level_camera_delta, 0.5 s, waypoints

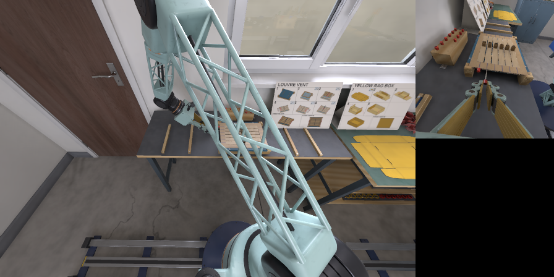R 10 662 626, 70 71 0, 0 0 -100, 11. Base. Head 0 50. Camera 707, 0 77 64, 100 0 0

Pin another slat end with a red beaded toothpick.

R513500500500500500489 B500500500
